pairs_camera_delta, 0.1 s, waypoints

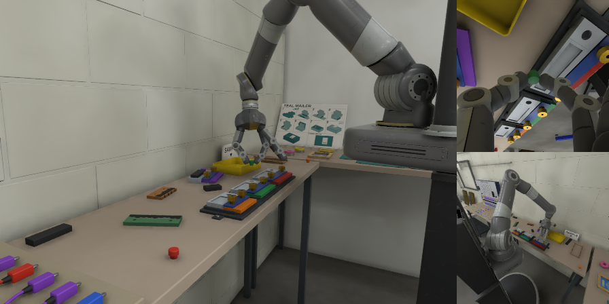R 83 22 1102, 2 100 -5, 100 -2 -3, 14, tips 0 -19 176, 30 114 166, 0 19 178, -30 111 168. Base. Camera 1085, 1 -99 -17

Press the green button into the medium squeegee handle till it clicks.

position x=-2 y=+6 z=-35 rotation rx=-1.2 ry=-5.7 rz=-1.0 grip=-14 thumb thumb_x=+0 thumb_y=+3 thumb_z=-1 index index_x=+0 index_y=+3 index_z=-2 middle middle_x=+0 middle_y=-5 middle_z=-2 ring ring_x=+0 ring_y=+0 ring_z=+0 | base forward=+0 left=+0 turn_left=+0.0
